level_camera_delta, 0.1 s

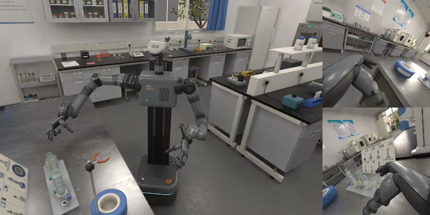R -593 716 988, 57 50 -65, -74 -4 -67, 96, tips 17 -13 122, 29 106 123, 6 107 125, -13 40 67. L 77 768 858, -81 51 -28, -32 1 95, 96, tips 17 13 122, 29 -106 124, 6 -107 125, -18 -107 121. Base. Camera 887, 1 46 89, 100 -3 0

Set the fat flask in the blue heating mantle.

R495501500501504495500t500500500i500500500r500500500 L500500500
